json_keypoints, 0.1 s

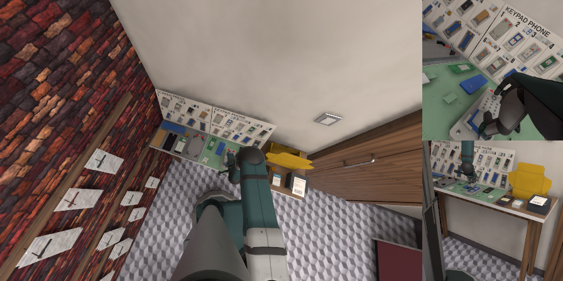R 85 467 48, -11 22 -97, 27 95 18, 28, tips 17 18 107, 16 77 108, 7 44 64. Base. Head 85 69. Camera -54 229 1077, 3 36 -93, 100 -8 0
{"arm": {"points": [98.5, 440.8, 164.8, 78.6, 443.9, 44.0, 91.7, 489.4, 52.6], "thumb": [16.6, 17.6, 106.8], "index": [16.3, 77.1, 108.0], "middle": [6.7, 44.4, 64.3]}, "base": [0.0, 0.0, 0.000], "head": [1.488, 1.200]}

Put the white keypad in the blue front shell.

{"arm": {"points": [97.8, 440.8, 164.8, 80.0, 451.1, 45.5, 88.8, 482.1, 51.3], "thumb": [16.3, 21.2, 105.7], "index": [17.0, 71.8, 106.7], "middle": [6.7, 44.4, 64.2]}, "base": [-18.1, 0.0, 0.001], "head": [1.486, 1.200]}
